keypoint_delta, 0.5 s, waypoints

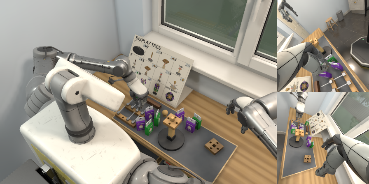R 344 839 635, 0 100 0, -19 0 98, 81, tips 11 2 134, 26 100 135, 7 100 135, -11 44 71. L -43 1015 886, 1 100 1, -77 0 64, 1, tips 17 -39 134, 18 -64 136, 7 -48 70, -11 -45 61. Base. Camera 1192, -3 72 69, 100 5 0

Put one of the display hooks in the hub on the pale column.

R501500500500500495498500504t500499500i500500500m500500500r499500499 L606447451505500497498500502t502487496i502514495m500499498r500500499 B500500500
